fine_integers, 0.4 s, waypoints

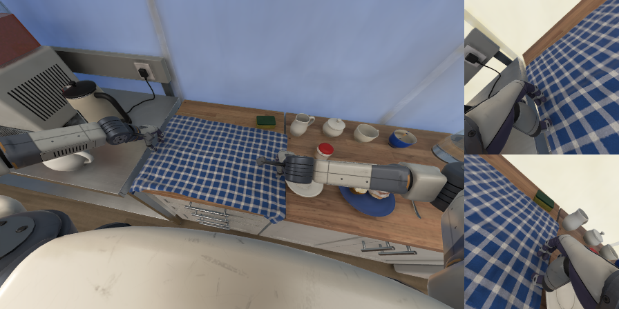R 459 -121 25, 0 0 -100, 100 -5 0, 37, tips 16 21 124, 24 73 126, 6 73 125, -10 40 66, -21 39 60. L 497 430 23, -1 0 -100, -100 4 1, 37, tips 15 -21 124, 24 -73 125, 6 -73 125, -10 -40 66, -22 -39 59. Base. Camera 120 13 590, 56 10 -83, 17 -98 0
45933,-12111,2482,-22788,-21610,29,3685,1554,2122,12400,2407,7311,12573,608,7303,12488,-977,4047,6599,-2148,3886,5977,49657,43014,2340,21731,-22602,-100,3732,1518,-2062,12428,2401,-7281,12540,641,-7307,12488,-963,-4027,6561,-2166,-3944,5911,0,0,0

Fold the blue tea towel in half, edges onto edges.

45597,-12082,845,-22791,-21613,14,3668,1547,2121,12396,2413,7327,12576,653,7341,12501,-981,4052,6564,-2128,3885,5981,49579,43078,733,21745,-22609,-91,3761,1519,-2018,12438,2402,-7352,12542,633,-7305,12521,-965,-4020,6562,-2126,-3948,5842,0,-3,0
